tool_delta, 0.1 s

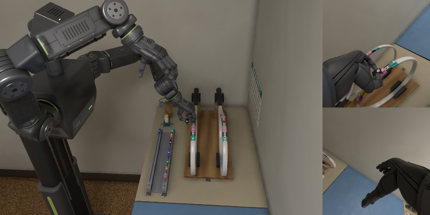R -41 375 720, 0 100 0, 98 0 -22, 81, tips 13 -10 103, 18 89 104, 3 90 105, -11 90 102, -24 88 86. L 58 785 1034, 1 100 0, -96 1 27, 3, tips 15 -27 90, 16 -48 91, 6 -38 52, -8 -35 47, -18 -35 43. Base. Camera 1097, -4 56 83, 100 8 0

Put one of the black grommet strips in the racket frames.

R499501500500500500500 L516472521505500485497t500496498i501505498m500500501r500500500l500500500 B500500500
